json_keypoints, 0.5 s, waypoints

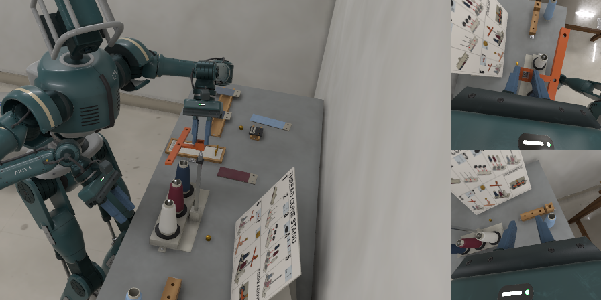R 451 -284 296, 69 18 -70, 25 -97 0, 40. L 448 64 320, 30 -50 -81, -93 -36 -12, 25. Base. Camera 1122 -1060 1283, -37 71 -60, 85 52 9
{"right": {"points": [368.0, -305.9, 379.0, 443.8, -255.0, 295.6, 458.9, -312.7, 295.4]}, "left": {"points": [412.3, 123.8, 417.9, 427.2, 55.7, 317.7, 469.0, 71.7, 323.2]}, "base": [0.0, 0.0, 0.000]}

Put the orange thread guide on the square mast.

{"right": {"points": [368.9, -305.8, 380.5, 443.6, -255.0, 296.0, 458.8, -312.7, 295.8]}, "left": {"points": [413.6, 125.6, 398.0, 439.6, 62.0, 299.1, 458.1, 69.2, 301.4]}, "base": [0.4, -0.2, 0.000]}
